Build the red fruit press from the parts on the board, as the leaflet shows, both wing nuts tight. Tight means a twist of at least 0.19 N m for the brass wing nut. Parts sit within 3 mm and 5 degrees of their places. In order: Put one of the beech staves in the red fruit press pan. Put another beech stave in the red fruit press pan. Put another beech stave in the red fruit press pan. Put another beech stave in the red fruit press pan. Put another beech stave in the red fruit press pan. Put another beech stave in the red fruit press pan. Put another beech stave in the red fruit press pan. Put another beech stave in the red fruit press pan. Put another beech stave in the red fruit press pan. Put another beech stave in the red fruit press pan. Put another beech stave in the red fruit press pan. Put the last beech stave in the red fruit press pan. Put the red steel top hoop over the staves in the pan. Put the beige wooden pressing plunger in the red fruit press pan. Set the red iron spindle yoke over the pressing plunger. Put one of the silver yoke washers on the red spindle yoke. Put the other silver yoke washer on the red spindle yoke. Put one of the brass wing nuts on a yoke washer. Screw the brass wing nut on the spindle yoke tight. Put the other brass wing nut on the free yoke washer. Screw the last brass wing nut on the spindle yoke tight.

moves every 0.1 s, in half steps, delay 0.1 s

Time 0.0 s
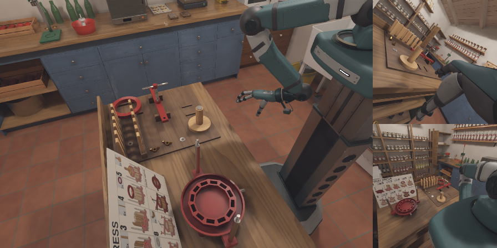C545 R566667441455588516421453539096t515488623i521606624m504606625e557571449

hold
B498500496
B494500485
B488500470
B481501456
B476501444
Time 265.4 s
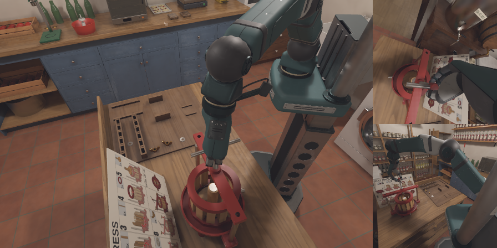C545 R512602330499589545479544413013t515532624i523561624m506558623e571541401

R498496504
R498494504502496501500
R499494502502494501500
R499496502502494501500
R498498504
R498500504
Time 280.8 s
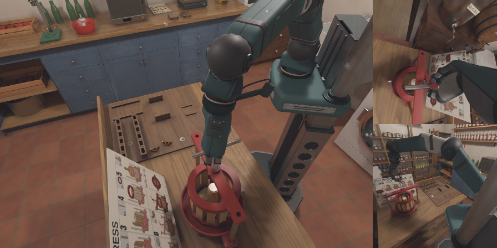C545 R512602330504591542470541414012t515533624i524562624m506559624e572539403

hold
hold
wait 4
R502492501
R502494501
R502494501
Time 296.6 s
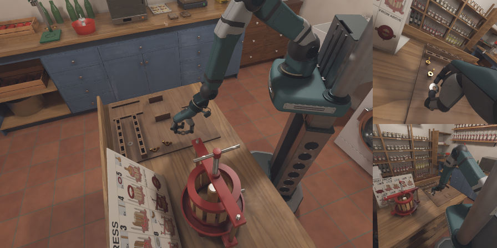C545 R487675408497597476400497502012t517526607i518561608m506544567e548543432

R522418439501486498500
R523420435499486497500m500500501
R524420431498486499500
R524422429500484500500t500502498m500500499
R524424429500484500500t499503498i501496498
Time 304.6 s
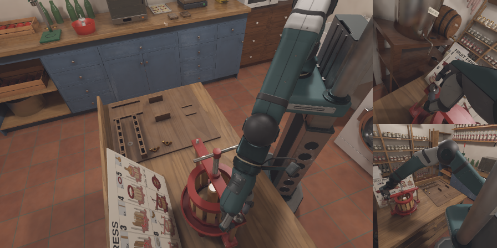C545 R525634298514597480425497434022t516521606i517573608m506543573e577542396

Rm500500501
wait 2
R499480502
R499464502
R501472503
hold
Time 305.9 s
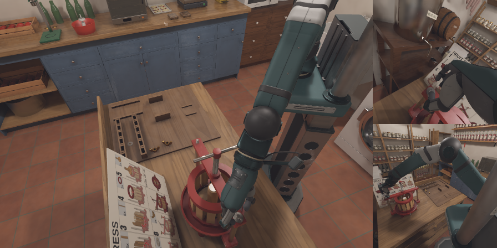C545 R525629298514597480425497434021t519522607i517574608m506543575e578540397

Rt539559475i507557490m498597530
R500498500t510561466i508542481m500599497
Rt490544473i507516489
Rt488522485i504506494m501514491
Rt492505499i503498503m500493506
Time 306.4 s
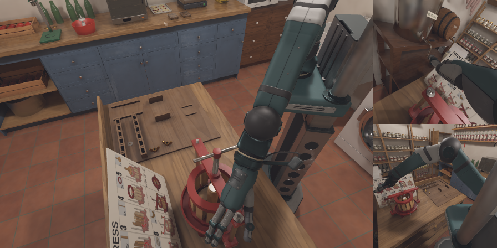C545 R525629298514597480425497434033t567595578i524640601m504646609e578540397

Rt495493510i502488511m500449521
Rt489485517i503480516m501406496
Rt479480517i502478515m501406456
Rt480483512i501485509m500441442
Rt485491503i500491505
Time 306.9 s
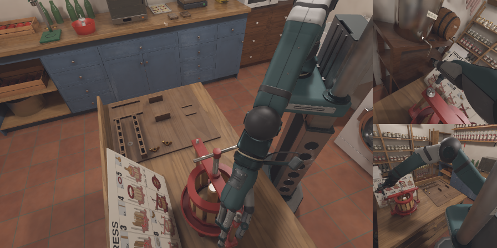C545 R525629298514597480425497434000t549589591i529623615m505556609e578540397

Rt492496500i500492504m500498486
Rt498498501m500500493
R498496504t500498501m500501495
R489480517504500502500t500498500
R476458532505500503500t499499499
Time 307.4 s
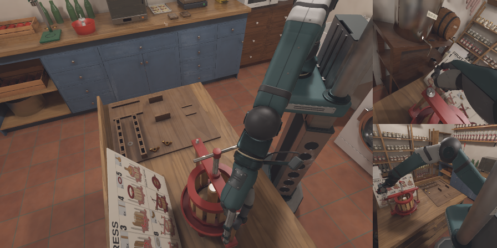C545 R525629298514597480425497434000t533579595i529610621m505540565e578539398

R465440547507500504500
R458430557509500505500
R453430561511500506500
R450436564511500506500
R444448570512500504500
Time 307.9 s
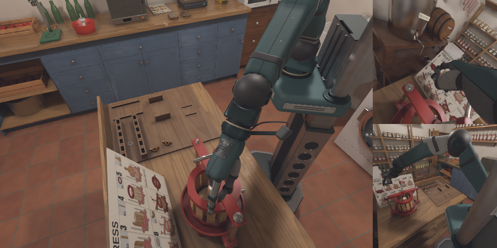C545 R515614311510599486425499434000t533578594i529610622m505540564e579532407

R440464577513500505500
R437486580513500505500
R436504581513500505500
R437522580513500505500
R440536577514500503500
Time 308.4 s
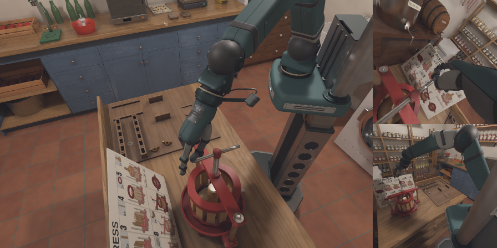C545 R500606332505600498425503434000t533578594i529610622m505540564e576529415

R441546575512500502500
R442548573512500504500
R442548573512500504500
R442548573511500501500
R442548573511500501500
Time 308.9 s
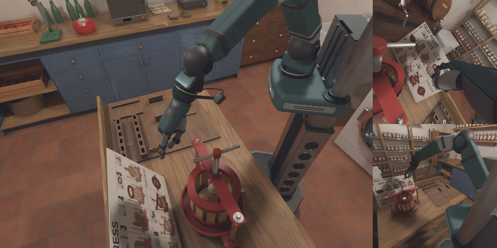C545 R485618352503600509425508435000t533578594i529610622m505540564e568531418

R442550573511500501500
R442548573511498501500
R442546573512498499500
R442548573512498499500
R442548573509498500500
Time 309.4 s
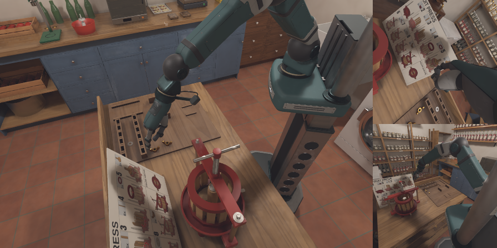C545 R469631371503598519425515435000t533578594i529610622m505540564e558538421

R444548574509498500500
R444548574510498499500
R442548573510498499500
R441550573510498499500
R442550573510498499500
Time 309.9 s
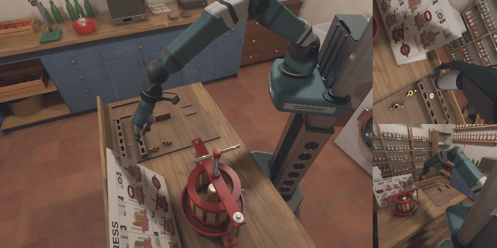C545 R454644391504596529426522436000t533578594i529610622m505540564e546549426

R443548572508496498500
R443548572508496498500
R442548573508496498500
R443550572508496498500
R449552566507496499500
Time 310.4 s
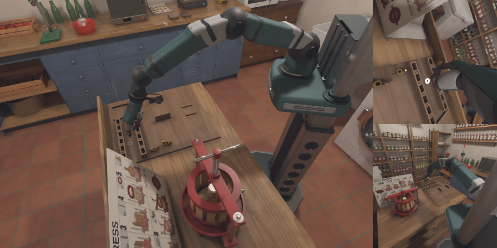C545 R439658410506593537429530436000t533578594i529610622m505540564e534567432

R465554545504496500500
R482552525503498499500
R493534510
R498512504
hold
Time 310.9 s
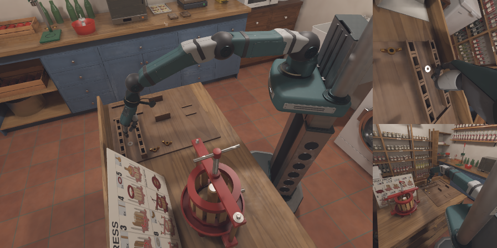C545 R431671420507591540431533436000t533578594i529610622m505540564e528587436

hold
hold
hold
hold
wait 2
R502518501
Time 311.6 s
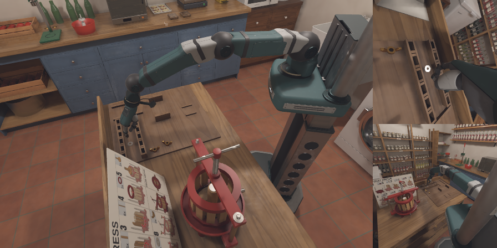C545 R430671421506591540431533436000t533578594i529610622m505540564e528586436

R506538501
R504546500
R503540499
R505526491500498500500
R509510482499496502500
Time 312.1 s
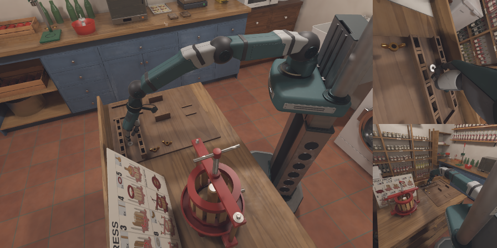C545 R431679421506591540431533436000t533578594i529610622m505540564e527591435

R516504470500494500500
R521502461500494500500
R520502459500492500500
R518500458500492500500i500501499
R517500457501492498500
